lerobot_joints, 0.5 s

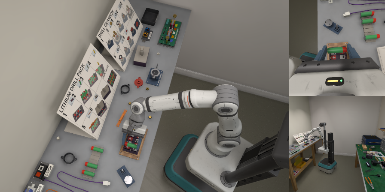R joints -28 17 105 44 60 -105, 446 359 96, -20 58 -79, 94 33 0, 66. Torso joints 358. Camera 248 608 1187, 25 -42 -88, -81 -58 5
{"j1.pos": -28.2, "j2.pos": 17.4, "j3.pos": 104.8, "j4.pos": 44.1, "j5.pos": 59.8, "j6.pos": -104.7, "grip.pos": 60, "t1.pos": 357.7}

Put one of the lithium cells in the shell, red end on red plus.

{"j1.pos": -27.7, "j2.pos": 17.5, "j3.pos": 106.4, "j4.pos": 45.0, "j5.pos": 58.9, "j6.pos": -106.6, "grip.pos": 49, "t1.pos": 357.7}
